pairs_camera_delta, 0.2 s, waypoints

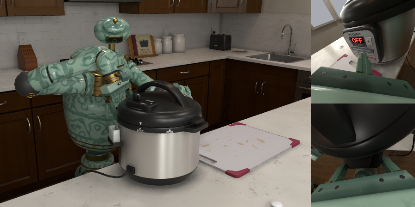R -112 27 1278, 34 90 27, -56 43 -71, 90. L 107 64 1362, -2 51 -86, -85 44 28, 0. Camera 1492, 1 -96 -28

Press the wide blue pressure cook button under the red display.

R: position x=+1 y=-2 z=+0 rotation rx=-0.1 ry=-0.4 rz=-0.3 grip=-10 | L: position x=+1 y=+0 z=+1 grip=+1
